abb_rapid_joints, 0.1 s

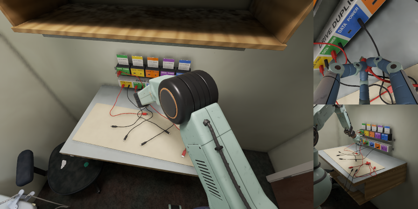R joints -36 50 86 87 -22 103, 621 369 923, 69 10 -72, -68 -25 -69, 5, tips 0 -6 142, 12 3 145, -13 3 145. Torso joints 306. Base. Head 8 50. Camera 46 221 1555, 64 9 -77, 14 -99 0
MoveAbsJ [-36.5,49.5,85.9,87.3,-21.5,102.8], vmax, fine, tool0;
g_MoveTo 5.0;
Set_thumb [0.0,-5.5,141.6];
Set_index [12.2,2.7,144.9];
Set_middle [-13.2,3.0,144.8];
Set_torso [306.1];
Set_base [0.0,0.0,0.0];
Set_head [8.1,49.9];

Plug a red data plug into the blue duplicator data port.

MoveAbsJ [-37.5,53.2,81.2,85.0,-27.9,111.6], vmax, fine, tool0;
g_MoveTo 8.7;
Set_thumb [0.0,-1.4,139.7];
Set_index [-17.8,-4.3,124.9];
Set_middle [16.9,-2.9,125.8];
Set_base [0.0,-0.1,0.0];
